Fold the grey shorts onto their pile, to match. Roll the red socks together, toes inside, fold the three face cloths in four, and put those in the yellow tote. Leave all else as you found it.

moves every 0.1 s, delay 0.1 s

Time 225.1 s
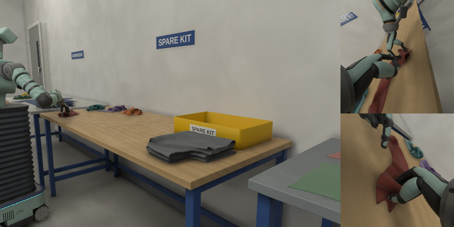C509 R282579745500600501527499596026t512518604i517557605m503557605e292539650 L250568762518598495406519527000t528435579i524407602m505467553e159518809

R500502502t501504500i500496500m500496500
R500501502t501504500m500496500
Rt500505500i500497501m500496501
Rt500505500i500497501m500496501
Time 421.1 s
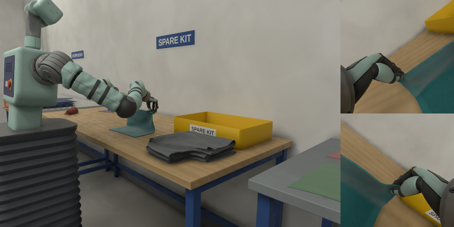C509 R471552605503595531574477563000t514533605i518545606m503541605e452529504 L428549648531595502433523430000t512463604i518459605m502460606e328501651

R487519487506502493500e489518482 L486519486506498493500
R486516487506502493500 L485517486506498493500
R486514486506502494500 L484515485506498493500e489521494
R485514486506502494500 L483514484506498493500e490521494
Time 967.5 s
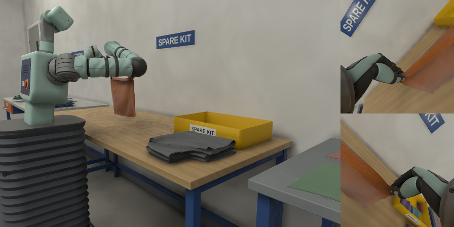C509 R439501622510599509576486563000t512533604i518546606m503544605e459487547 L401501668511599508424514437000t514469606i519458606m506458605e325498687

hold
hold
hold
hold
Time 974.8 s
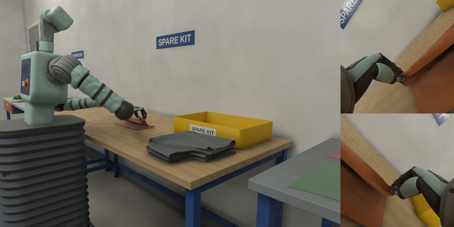C509 R454567634536588530568453556000t512534603i518546606m503544605e444538535 L416567680536588530432547444000t513469606i519458606m506458605e310547663

hold
hold
R500499499
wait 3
R498500498501500499500 L498500498501500499500
R497502496502500498500 L496502496
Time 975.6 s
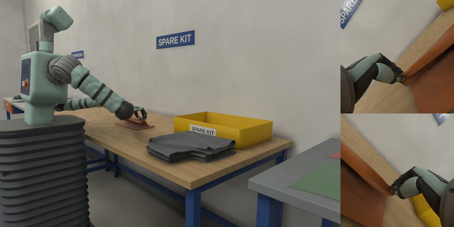C509 R454567634536588530568453556000t512534603i518546606m503544605e444538535 L415567680536588530432547444000t513469606i519458606m506458605e310547663

R496504495502500498500 L494504493502500498500
R495506494503500497500 L493506492503500497500
R494507493503500496500 L492507492503500496500e491505494
R494507492503500496500 L492507491503500496500e491505494
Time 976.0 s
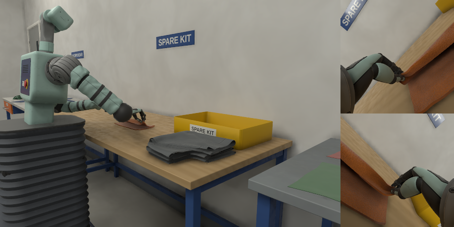C509 R453569632540586533566449554000t512534603i518546606m503544605e442540533 L413569678540586533434551445000t513469606i519458606m506458605e307549661

R494507492502500497500 L492506491503500497500
R494507493502500497500 L492507491502500497500
R495506493503500497500 L492507491503500497500
R495506492503500497500 L492506491503500497500
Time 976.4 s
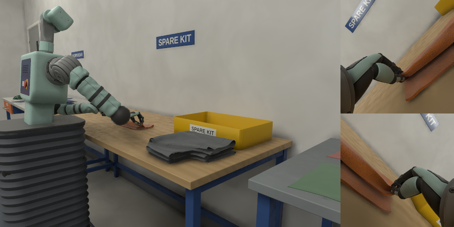C509 R450573629544582536564443553000t512534603i518546606m503544605e441543530 L410573674544583536437556447000t513469606i519458606m506458605e302551657

R495504494502500497500 L493504492502500497500
R496503495 L495502494
R498501497501500499500 L498501497501500499500
hold
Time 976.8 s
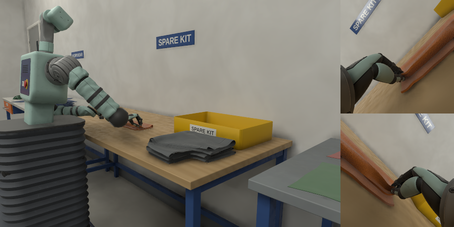C509 R449575627546580538562440551000t512534603i518547606m503544605e439545528 L408575672546580538439560449000t513469606i519458606m506458605e299553654

hold
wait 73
L499498499
R500497499 L499497499
R499496499 L498495499
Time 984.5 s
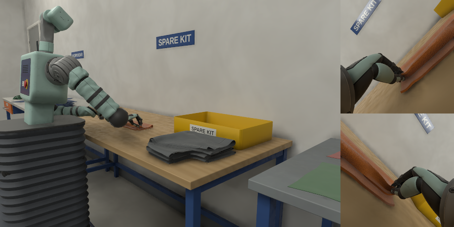C509 R449575627546580538562440551000t512534603i518547606m503544605e439545528 L408575672546580538439560449000t513469606i519458606m506458605e299554654

R498495498501500499500 L498494498501500499500
R497495497501500498500 L497495497501500498500
R497496496501500498500 L496496496
R496497495e501499498 L496496496501500499500
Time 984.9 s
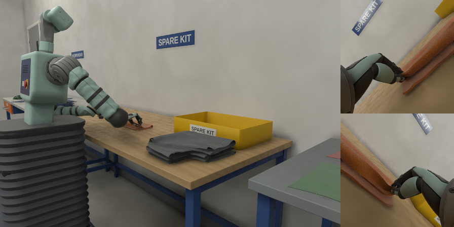C509 R448574627547579539561439550000t512534603i518547606m503544605e439545527 L407573671548579539440561449000t513469606i519458606m506458605e298554653

R496499495501500499500 L496497496
R496499496 L497499496501500499500
L498499498
hold
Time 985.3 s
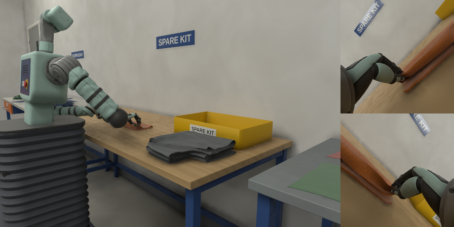C509 R447573625548578540560437549000t512534603i518547606m503544605e438545526 L406573670548578540440563450000t513469606i519458606m506458605e296554652

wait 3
Rt505529484 L499498499t504464480i495524486
R499498499t503520491i499484493m500496497 Lt502474487i497516492m498504496
R499497498t501500499i500501498m500507500 L498497498t500495496i499497499m497491500
R498497498t500486501i500512499m500515500 L498497498t499511499i499483501m499485500
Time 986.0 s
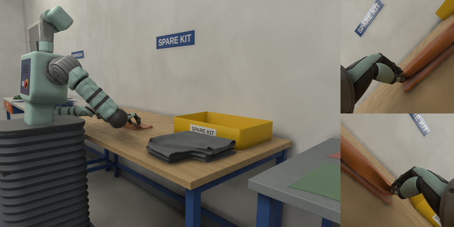C509 R447573625548578540560437550000t513534603i518547606m503545605e438545526 L405573670549578540440563450000t513469605i519457606m505457605e296554652

R498497498t500483501i500514499m500515500 L498497498t500514499i499482499m499483500
R498497498t500483501i500513499 L498496498t500516500i499484499m499487501
R498497498t500492500i500506500m500504500 L498496498t500507500i500494499m499494500
R498497499t500498500i500501500 Li500499500m500499500
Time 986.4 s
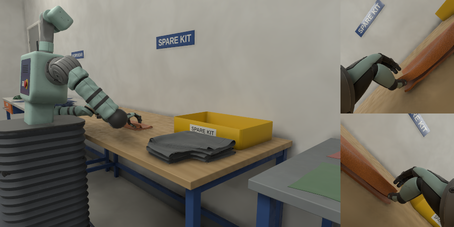C509 R446572624549578540560437550030t513518604i518561605m503561605e438546525 L405572669549578540440563450031t513482604i518439605m503439605e296554652

R499497499 L499497499t500499500
R499497499
Rt500501500 L499498499
R499498499
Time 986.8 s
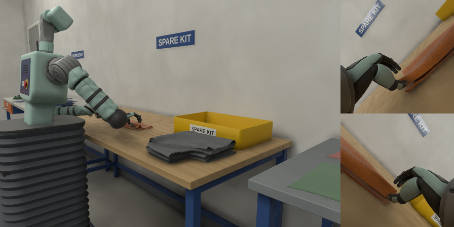C509 R446572624548578540560437550031t513518604i518561605m503561605e438546525 L404571669549578540440563450030t513482604i518439605m504439605e295554652

hold
hold
R497496496499500501500 L496496496499500501500e499497504
R494493493498500503500 L493493494498500503500e498497504
R492490491497500504500 L492489492497500504500
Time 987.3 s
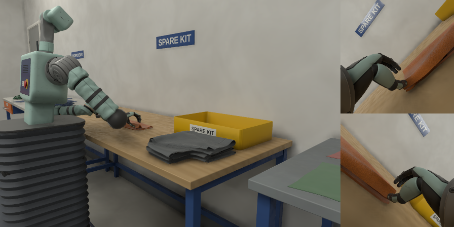C509 R445571623547579539561439550030t513518604i518561605m503561605e438546525 L403571668548579539440562450030t513482604i518439605m504439605e295554652

R491487490496500505500 L491486492496501505500
R492484491494500506500 L494484494495502507500
R495482493493500507500e503497501 L497483497494504508500
R498481493494500508500e504495502 L499482498494505509500
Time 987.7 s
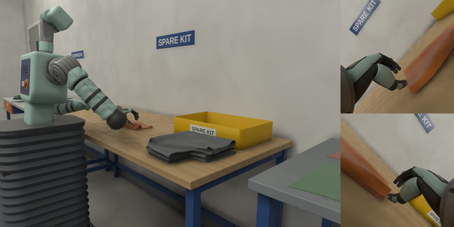C509 R441566619540585533566448555030t513518604i518561605m503561605e438546523 L400565665541585533433553447030t513482604i518439605m504439605e294552654

R500480493494500508500e503497502 L500480498494505509500
R502479492493500508500e502498504 L501479496493505509500
R503479492493500508500e502498505 L502479496494505508500
R503482494495501507500e502498506 L502482497495504507500
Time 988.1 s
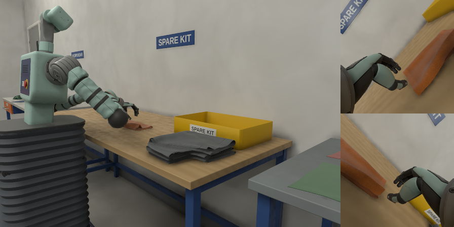C509 R441558616529593524571462559030t513518604i518561605m503561605e439545524 L400557664531593521423538448030t513482604i518439605m504439605e299548660

R502486495496501505500 L501486498496503505500
R501491497498500502500
L500496499
hold
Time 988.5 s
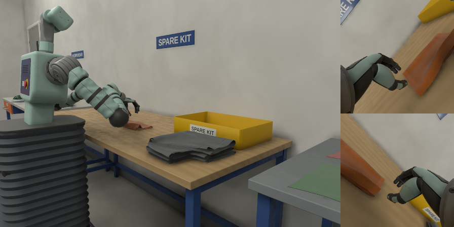C509 R442553614523595520573469561030t513518604i518561605m503561605e440544525 L401553663527595516419531450030t513482604i518439605m504439605e303546664

hold
R501501503499500501500
R502504508
R503507512499500502500
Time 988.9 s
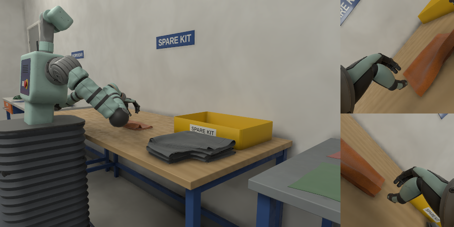C509 R443554615523596519574470561030t513518604i518561605m503561605e440544526 L401553663527595516419531450030t513482604i518439605m504439605e303546664

R503510514498500503500
R503512514497500503500
R503512513498500503500
R503512512498500503500
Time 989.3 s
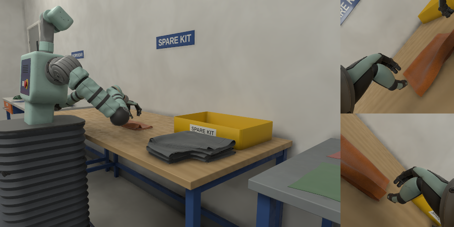C509 R444559622519597515575476562030t513518604i518561605m503561605e439544531 L401553663527595516419531450030t513482604i518439605m504439605e303546664

R502513512497500503500
R501514511497500504500
R501515510498500504500e501496509
R500516507498500503500
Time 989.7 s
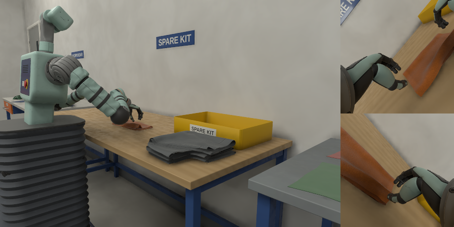C509 R445566627513599511576483563030t513518604i518561605m503561605e439543536 L401553663527595516419531450030t513482604i518439605m504439605e303546664

R501516504498500502500
R501514501
R500510499
hold
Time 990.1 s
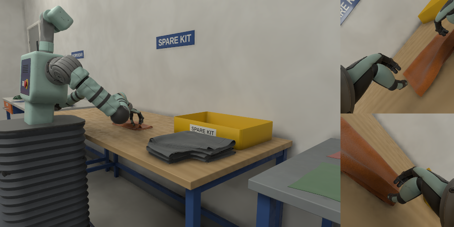C509 R445573629511599508577486563030t513518604i518561605m503561605e438543538 L401553663527595516419531450030t513482604i518439605m504439605e303546664

hold
hold
Rt500504500i500496500m500496500
hold
Rt500504500m500496500
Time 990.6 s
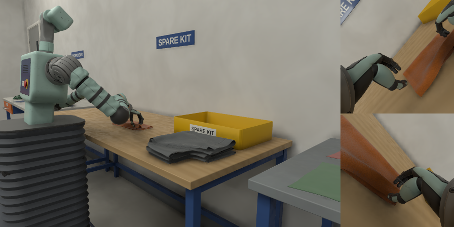C509 R445574629511599509576486563026t513520604i518559605m503559605e438543537 L401553663527595516419531450030t513482604i518439605m504439605e303546664

Rt500504500i500496500m500496500
Rm500496500
Rt500503500i500496500m500496500
Rt500503500i500496500m500496500
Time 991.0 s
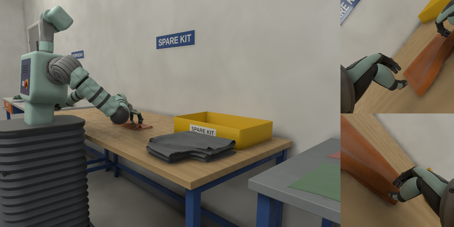C509 R445574629511599509576486563018t513524604i518555605m503554605e438543537 L401553663527595516419531450030t513482604i518439605m504439605e303545664

Rt500503500i500496500m500496500
Rt500504500i500496500m500495500
Rt500504500i500496500m500495500
Rt500504500i500496500m500495500
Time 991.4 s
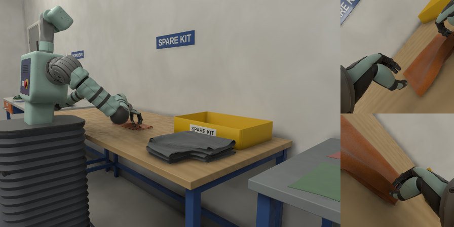C509 R445574629511599509576486563009t513528604i518550605m503549605e438543537 L401553663527595516419531450030t513482604i518439605m504439605e303546664

Rt500504500i500496500m500495500
Rt500504500i500496500m500495500
Rt500505500i500495500m500494500
R500499499t500506500i500494500m500494500
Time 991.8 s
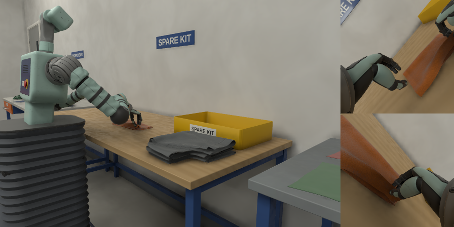C509 R445574629511599509576486563004t513530605i518547606m503545606e438543537 L401553663527595516419531450030t513482604i518439605m504439605e303546664

Rt500503499i500493499m501493499
Ri500493498
Rt500511497i499495498m501495497
Rt501517495i499493497m500494496
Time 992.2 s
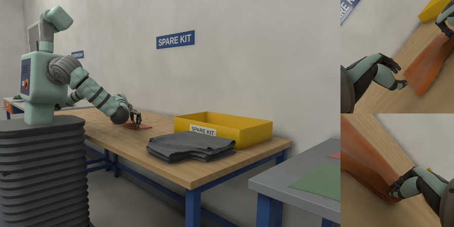C509 R445574629511599509576486563002t513526606i519542605m504541607e438543537 L401553663527595516419531450030t513482604i518439605m504439605e303546664

Rt501523493i498491496m500493496
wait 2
Rt502522493
Ri500490496m502492496
hold
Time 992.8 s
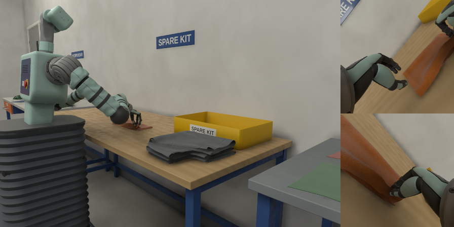C509 R445574629511599509577486563001t512528606i517542605m502542607e438543537 L401553663527595516419531450030t513482604i518439605m504439605e303546664

hold
hold
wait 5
R499496499502500498500
R498494499504500496500
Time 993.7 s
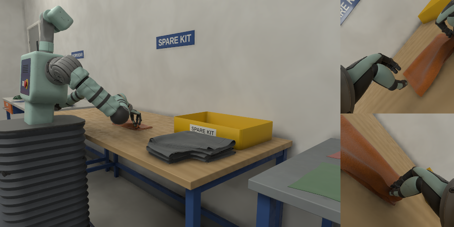C509 R445574629511599509577486563001t513529606i519542605m504542607e438543537 L401553663527595516419531450030t513482604i518439605m504439605e303546664

R497493498506499493500
R498492497507500491500t501522493
R498492497508500491500
R497493497509500490500m500491495
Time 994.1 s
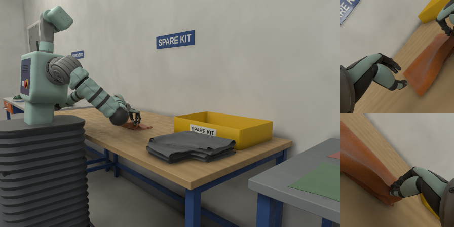C509 R445572629520596517574474561001t513529606i519542605m504542607e438544535 L401553663527595516419531450030t513482604i518439605m504439605e303546664

R497495497508500490500t501522492e501501493
R497496498508500490500
R498497498508500490500i498489495
R498497497508500490500
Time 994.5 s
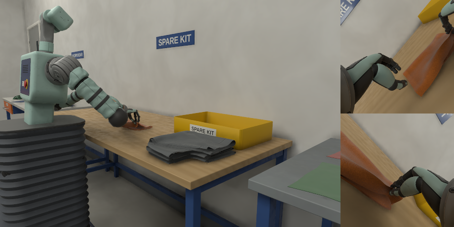C509 R444569628534590528569456557000t512529606i519543606m502542607e437546531 L401553663527595516419531450030t513482604i518439605m504439605e303546664

R498498497507500492500
R498499498505500494500
hold
hold
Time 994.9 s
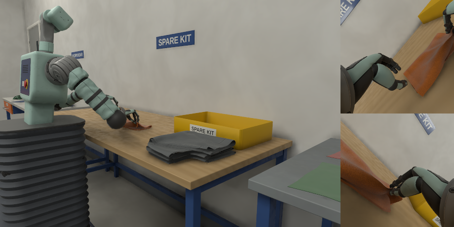C509 R444569628545581537563442552000t512530606i521542605m502542607e436547529 L401553663527595516419531450030t513482604i518439605m504439605e303546664

hold
hold
L501504499499499502500t500506500i500494500m500494500
L502510498498498503500t500507500i500493500m500493500
L504515497497497504500
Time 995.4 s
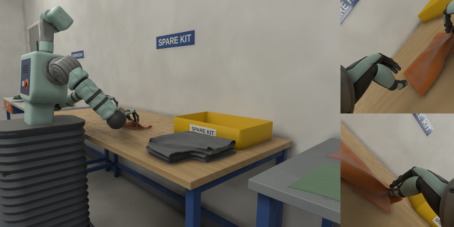C509 R444569628545581537563442552000t512530606i521542605m502542607e436547529 L401554663525595516419530449032t513483604i518438605m504438605e304546664

L505519497496496506500i500497500
L504520499496495507500
L503519499497495506500e510504496
L503518500497496504500
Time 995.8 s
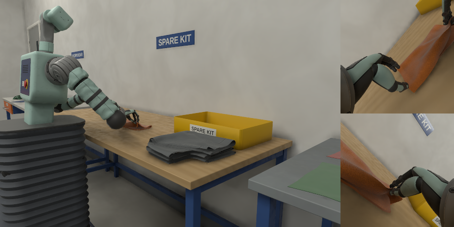C509 R444569628545581537563442552000t512530606i521542605m502542607e436547529 L403561663518598512420522444044t513489604i518432605m504432605e308549661

L502517501498497503500
L502515500498498502500
L502514500498498502500
L501512500499498502500
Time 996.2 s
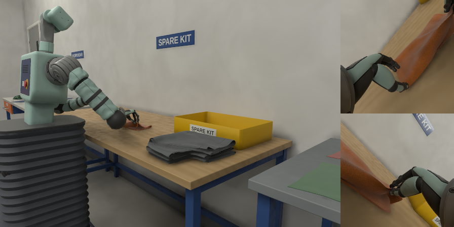C509 R444569628545581537563442552000t512530606i521542605m502542607e436547529 L404571663511599508422514438044t513489604i518432605m504432605e310550659

L500510500
L499508499500499500500
L499507499
L499505499
